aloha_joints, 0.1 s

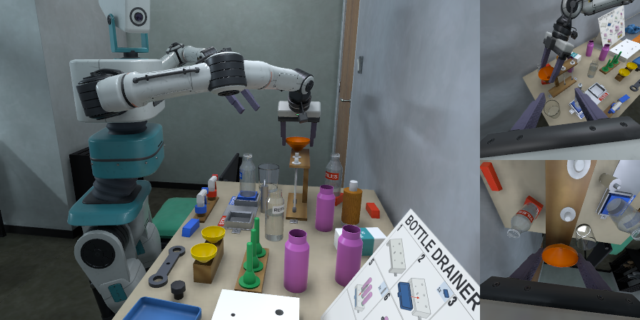R joints 101 15 -106 65 -54 54 -37, 600 49 210, 13 56 -82, -97 23 0, 82. L joints 141 65 -123 136 -88 43 30, 435 125 318, 53 -50 -68, -69 -73 0, 76. Torso joints 394. Base. Camera 337 -1082 483, 5 96 -28, 100 -6 -1
[2.460, 1.143, -2.150, 2.374, -1.537, 0.758, 0.530, 0.59, 1.764, 0.260, -1.847, 1.131, -0.949, 0.934, -0.647, 0.64, 0.394, 0.000, 0.000, 0.000]

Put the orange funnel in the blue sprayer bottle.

[2.460, 1.143, -2.150, 2.375, -1.538, 0.758, 0.530, 0.59, 1.767, 0.260, -1.846, 1.131, -0.948, 0.937, -0.646, 0.62, 0.394, 0.000, 0.000, 0.000]
